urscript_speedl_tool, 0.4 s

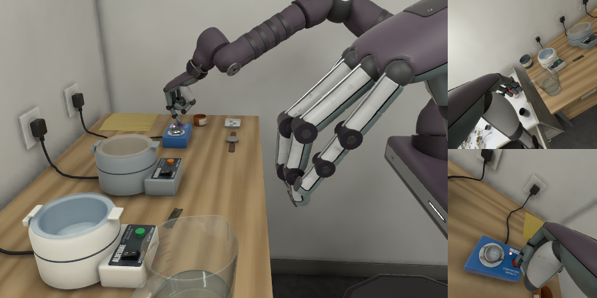R -136 383 1048, 0 100 0, -96 0 29, 0, tips 22 46 89, 15 43 141, 6 35 80, -9 32 70, -22 32 63. L 125 142 250, 0 100 0, 100 0 -6, 114, tips 15 24 137, 21 -109 141, 4 -109 141, -13 -110 136, -28 -111 118. Camera 1259, 0 42 91, 100 0 0

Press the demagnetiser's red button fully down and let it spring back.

speedl(in_tool([0.000, -0.035, -0.155, 0.00, 0.00, 0.00]), a=5) # right
rq_move(255) # right
set_thumb([0.000, 0.000, 0.000]) # right
set_index([0.002, -0.009, -0.005]) # right
set_middle([0.000, 0.000, 0.000]) # right
set_ring([0.000, 0.000, 0.000]) # right
set_little([0.000, 0.000, 0.000]) # right
speedl(in_tool([0.000, 0.000, 0.000, 0.00, 0.00, 0.00]), a=5) # left
rq_move(0) # left
set_thumb([0.000, 0.000, 0.000]) # left
set_index([0.000, 0.000, 0.000]) # left
set_middle([0.000, 0.000, 0.000]) # left
set_ring([0.000, 0.000, 0.000]) # left
set_little([0.000, 0.000, 0.000]) # left
